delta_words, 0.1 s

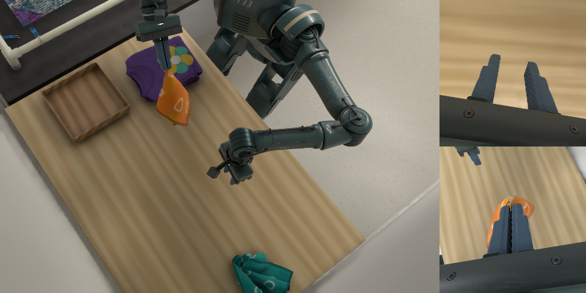R -97 1092 720, 19 71 -68, -88 -18 -43, 2. L 86 1326 503, -8 100 -4, -44 0 90, 31. Base. Camera 2298, 4 91 41, 100 -4 0

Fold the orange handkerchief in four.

R right 1 up 1 tipaway 0 open 2 L right 1 ccw 1
